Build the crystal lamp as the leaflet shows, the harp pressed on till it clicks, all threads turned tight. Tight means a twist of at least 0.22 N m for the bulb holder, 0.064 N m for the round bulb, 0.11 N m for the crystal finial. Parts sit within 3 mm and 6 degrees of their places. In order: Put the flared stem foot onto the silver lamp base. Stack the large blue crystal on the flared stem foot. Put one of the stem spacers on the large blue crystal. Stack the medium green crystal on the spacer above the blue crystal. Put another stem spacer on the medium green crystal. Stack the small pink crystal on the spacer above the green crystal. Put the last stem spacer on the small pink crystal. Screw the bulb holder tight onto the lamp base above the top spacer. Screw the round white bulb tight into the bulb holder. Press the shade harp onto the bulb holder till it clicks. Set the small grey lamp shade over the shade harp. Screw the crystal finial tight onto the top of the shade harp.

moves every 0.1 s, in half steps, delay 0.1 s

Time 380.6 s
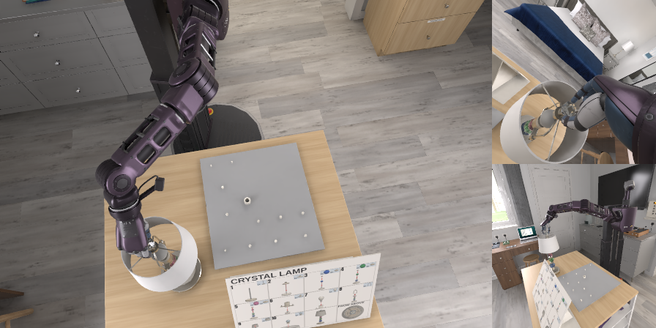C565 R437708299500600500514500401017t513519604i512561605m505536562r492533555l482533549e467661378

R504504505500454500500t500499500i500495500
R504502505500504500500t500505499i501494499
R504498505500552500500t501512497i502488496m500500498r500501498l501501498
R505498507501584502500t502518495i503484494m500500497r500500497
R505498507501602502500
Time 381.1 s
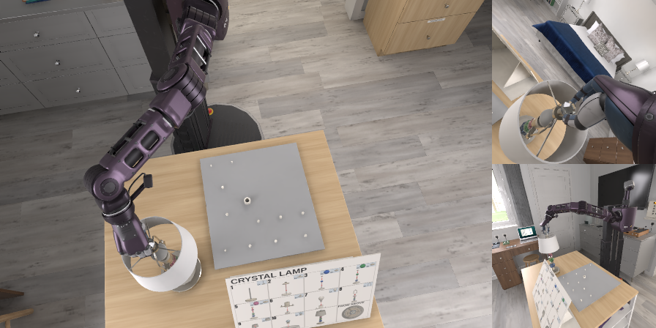C565 R437708299501600500529500404012t512522604i513556605m505537561r492534554l482533549e460663377

R504498505501610502500t503517495i502483495m500500497r500500498l500500498
R503498503500614500500m500500497r500500498
R503498503500614500500r500500498l500500498e543558493
R503498501501614502500m500500497r500500498l500500498
R503498501501608502500t502513497i502487496m500500498
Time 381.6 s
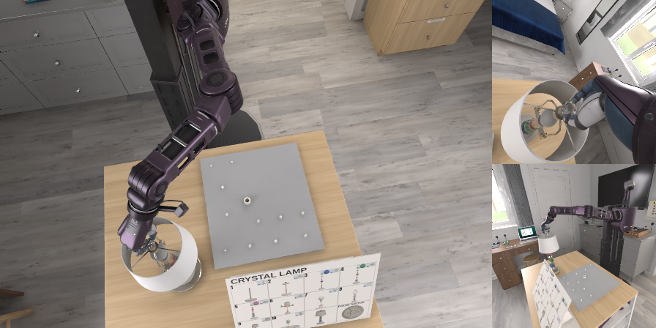C565 R437708299501600501436501423011t512523604i512556605m506537557r492533551l482533546e481670378

R501498502499572503500t501504499i501495499m500500501r500500501l500500501
R499498503499532503500t501499500i500501500
R502498504t501498500i500504500
Rt502498500i500504500
Rt501498500i500503500
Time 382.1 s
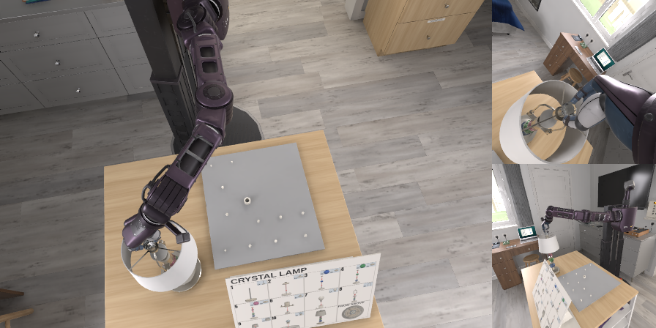C565 R437708299500600500410500456015t511520604i512558605m506537557r492533551l482533546e476677375

hold
R499498503500492500500t500499500i500501500m500500502r500500501l500500501
R501498502499454498500t501499500m500500504r500500503
R503498503499412498500l500500501e538460519
R503498507498390501500l500500501
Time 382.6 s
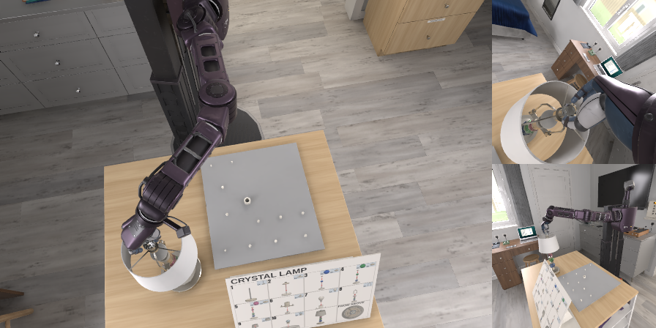C565 R437708299501600501422501438018t512518604i513561605m506536560r492533553l482533547e479676376

R500500506499386503500m500500501r499500501l500499502e468428513
R497500503501386502500m500500501r499500501
R496500502500386500500t500504500i500495500m500500501l500500502
R498500501498388501500
R501498502498396501500t500504500i500495500
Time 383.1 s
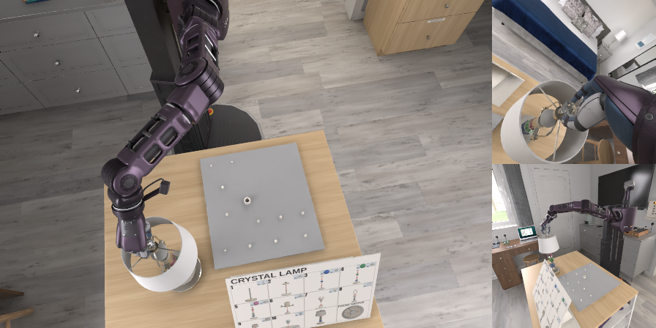C565 R437708299501600501512501401016t513519604i513559605m506536562r491533555l482533550e470661378

R504500505500428500500t500501500i500498500
R505504507500472500500t500507499i501492498m500500499r500501499l501500499
R504500505500526500500t501513497i502485496m500500497r500500498l501500498
R504498505500568500500t501514496i502485495r500500497
R505498507501592502500t502515496i503484495m500500497l501500498
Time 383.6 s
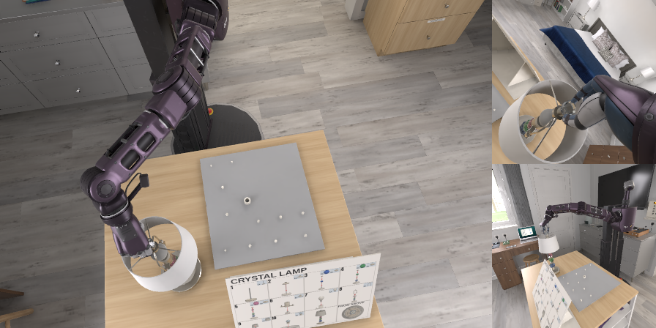C565 R437708299500600500538500407012t512522604i513556605m506536560r491534554l482533549e457664377

R505498507501606502500t503517495i503483494m500500497r500500498l501500498
R504498505501612502500i503482494r500500498
R504498505500614500500m500500497r500500498l500500498e561548497
R505498502500616500500r500500498l500500498
R504498500498614501500
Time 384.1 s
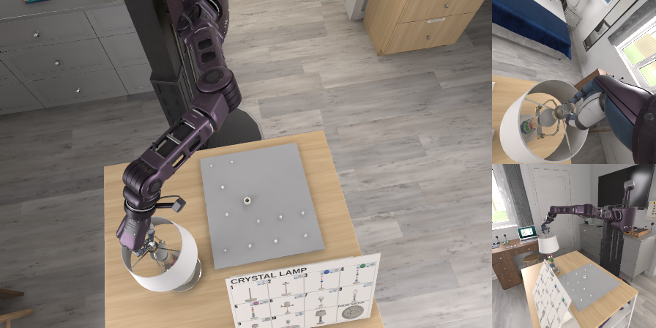C565 R437708299501600501446501416011t511523604i513556605m506537556r492533551l482533546e480668378

R503498501499594503500t503509498i501490498
R503498501499554503500t501501500i500499500m500500501r500500501l500500501
Rt501498500i500502500
Rt502497500i501504500
Ri500503500
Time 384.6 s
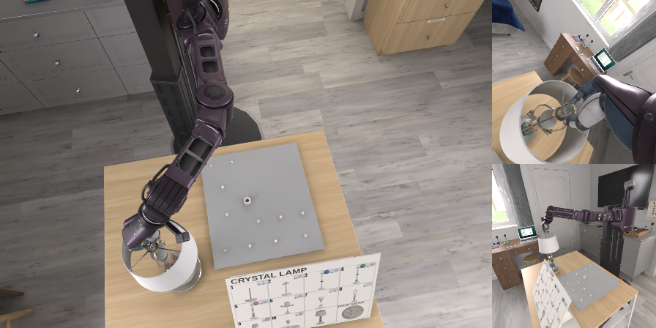C565 R437708299500600500410500456013t509521604i512557605m506536556r492533551l482533546e477677375

Ri500502500
hold
R500498504500480500500m500500502r500500501l500500501
R502498504500436500500e533470512
R502498506500400500500r500500501
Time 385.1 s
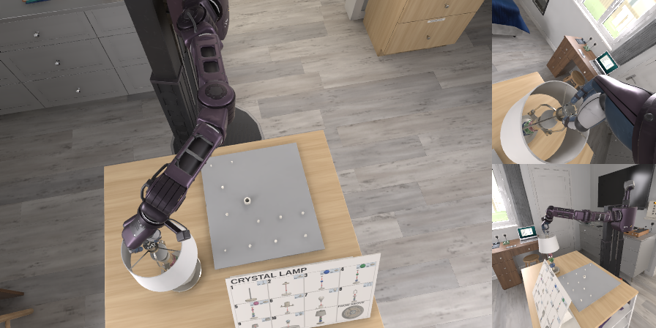C565 R437708299500600500416501446017t511518604i513560605m506536557r492533551l482533547e478677375

R501498508500388500500
R498498505498386501500t501500500i500501500m500500502r500500501l501500501
R498500501498384501500t501499500m500500503r500500502
R498502501498388501500t502504500i500495500m499500504r500501503l501499503
R501500502498390501500i500495500r500501503
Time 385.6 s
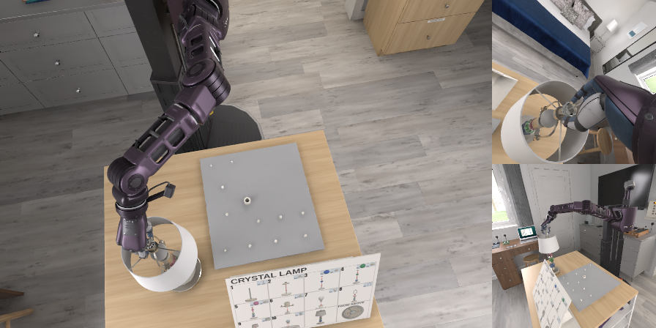C565 R437708299501600500500500400018t512518604i513561605m506536560r492533553l482533548e473662378

R502498504500406500500i500495500l500500502
R502502506500446500500t500501500
R504502505500492500500t500508498i501491497m500500499r500500499l500501499
R504498505501544502500t500512497i502486496m500500497r500500497l500500498
R505496507501582502500t500506499i501493498
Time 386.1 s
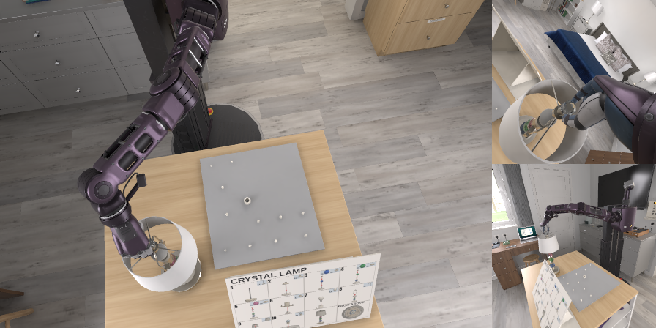C565 R437708299501600500545500411012t513521604i513556605m505536561r492534555l482533550e456666376

R505498507501602502500t501508498i501492498m500500497l501500498
R504498505501610502500t503510498i501491498m500500497r500500498l501500498
R503498503501614502500t504511497i502488497r500500498e575540504
R503498503498614501500t504513497i502486496m500500497r500500498l500500498
R504498500498616501500t504515496i502485495r500500498l500500498
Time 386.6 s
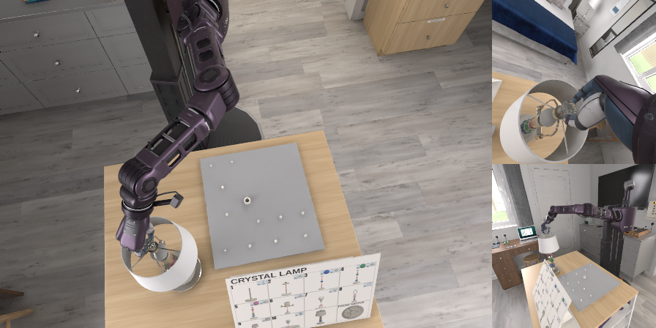C565 R437708299500600501465501407011t511522604i513556605m505536557r492534552l483533547e479667378

R504498500501610502500t504512497i502487496
R503498501499576503500t502505499i501495499m500500501r500501500l501500500
R499498503499534503500t500499500i500501500r500500501l500500501
Rt500497500i500504500
Ri500504500l500500501
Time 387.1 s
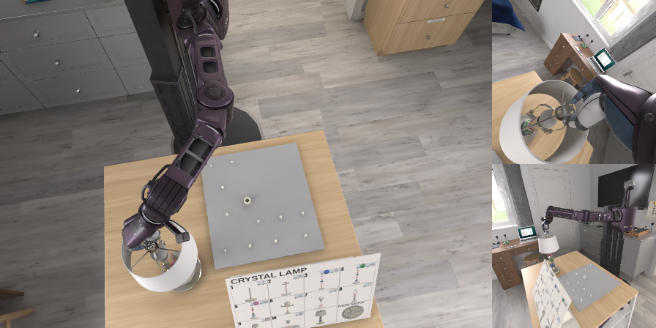C565 R437708299500600500410500456013t510520604i513556605m505536556r492534551l483533546e477678375

hold
hold
R502498504500454500500t501500500e531480511
R502498504500408500500
R503500507500388500500t501501500
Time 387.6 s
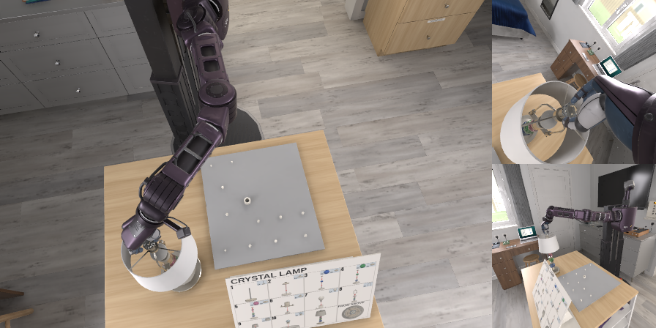C565 R437708299501600501422501438017t511518604i513560605m505536556r492534551l482533547e479676376

R500498506500386500500t501500500i500501500m500500502r500500502l500500501
R497500503498386501500m500500504r500500503
R498500501498386501500t501504500i500496500m500500506r500500504l500500503e408466496
R501498502498388501500
R499498503500394500500
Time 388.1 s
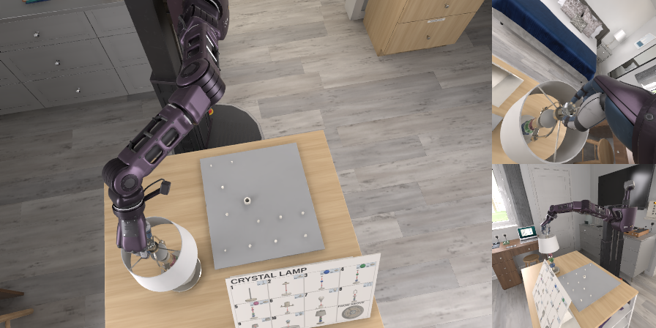C565 R437708299500600501512500401015t512520604i513559605m505536561r492534554l482533549e471662378

R502502504500428500500t501499500i500496500
R504506505500472500500t501505499i501495499
R504498505500528500500t501511497i502489497m500500498r500500498l500500498
R505496507501574502500t501510498m500500497e582470510
R507498508501600502500r500500497
